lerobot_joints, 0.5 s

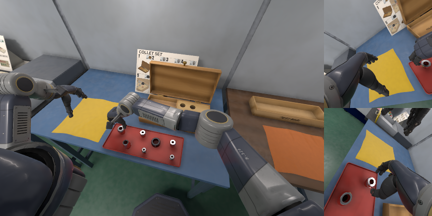R joints -31 74 -82 45 73 -47 0, 409 331 93, 0 0 -100, 24 97 0, 53, tips 15 13 124, 23 81 125, 7 81 125, -10 41 66, -22 39 59. L joints 92 56 -51 102 59 -92 -5, 393 498 216, 0 0 -100, -99 -15 0, 96, tips 15 12 123, 21 -106 124, 4 -106 125, -13 -107 122, -28 -104 102. Torso joints 647. Base. Head 14 49. Camera 109 22 645, 64 16 -75, 24 -97 0
{"right_j1.pos": -30.7, "right_j2.pos": 74.4, "right_j3.pos": -82.1, "right_j4.pos": 45.2, "right_j5.pos": 73.4, "right_j6.pos": -47.3, "right_j7.pos": -0.3, "right_grip.pos": 55, "right_thumb_x.pos": 14.7, "right_thumb_y.pos": 13.0, "right_thumb_z.pos": 123.9, "right_index_x.pos": 23.3, "right_index_y.pos": 81.1, "right_index_z.pos": 125.3, "right_middle_x.pos": 6.5, "right_middle_y.pos": 80.8, "right_middle_z.pos": 125.2, "right_ring_x.pos": -9.7, "right_ring_y.pos": 40.5, "right_ring_z.pos": 65.7, "right_little_x.pos": -21.5, "right_little_y.pos": 39.1, "right_little_z.pos": 59.3, "left_j1.pos": 92.5, "left_j2.pos": 55.6, "left_j3.pos": -50.8, "left_j4.pos": 102.3, "left_j5.pos": 59.4, "left_j6.pos": -92.1, "left_j7.pos": -5.3, "left_grip.pos": 100, "left_thumb_x.pos": 15.1, "left_thumb_y.pos": 12.0, "left_thumb_z.pos": 123.1, "left_index_x.pos": 21.1, "left_index_y.pos": -105.7, "left_index_z.pos": 124.2, "left_middle_x.pos": 4.0, "left_middle_y.pos": -106.2, "left_middle_z.pos": 125.3, "left_ring_x.pos": -12.5, "left_ring_y.pos": -106.9, "left_ring_z.pos": 121.5, "left_little_x.pos": -28.1, "left_little_y.pos": -104.4, "left_little_z.pos": 102.2, "t1.pos": 647.0, "forward.pos": 0.0, "left.pos": 0.0, "turn_left.pos": 0.0, "pan.pos": 14.1, "tilt.pos": 48.7}

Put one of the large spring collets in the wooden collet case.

{"right_j1.pos": -33.1, "right_j2.pos": 70.8, "right_j3.pos": -83.0, "right_j4.pos": 39.8, "right_j5.pos": 74.1, "right_j6.pos": -42.7, "right_j7.pos": -3.1, "right_grip.pos": 56, "right_thumb_x.pos": 14.7, "right_thumb_y.pos": 12.7, "right_thumb_z.pos": 124.0, "right_index_x.pos": 23.3, "right_index_y.pos": 81.2, "right_index_z.pos": 125.3, "right_middle_x.pos": 6.8, "right_middle_y.pos": 80.9, "right_middle_z.pos": 125.4, "right_ring_x.pos": -9.7, "right_ring_y.pos": 40.5, "right_ring_z.pos": 65.7, "right_little_x.pos": -21.3, "right_little_y.pos": 39.1, "right_little_z.pos": 59.4, "left_j1.pos": 92.5, "left_j2.pos": 55.5, "left_j3.pos": -50.9, "left_j4.pos": 102.3, "left_j5.pos": 59.3, "left_j6.pos": -92.0, "left_j7.pos": -5.4, "left_grip.pos": 100, "left_thumb_x.pos": 15.1, "left_thumb_y.pos": 12.0, "left_thumb_z.pos": 123.1, "left_index_x.pos": 21.1, "left_index_y.pos": -105.7, "left_index_z.pos": 124.2, "left_middle_x.pos": 4.0, "left_middle_y.pos": -106.2, "left_middle_z.pos": 125.3, "left_ring_x.pos": -12.5, "left_ring_y.pos": -106.9, "left_ring_z.pos": 121.5, "left_little_x.pos": -28.1, "left_little_y.pos": -104.4, "left_little_z.pos": 102.2, "t1.pos": 647.8, "forward.pos": -0.1, "left.pos": 0.0, "turn_left.pos": 0.0, "pan.pos": 14.1, "tilt.pos": 48.7}
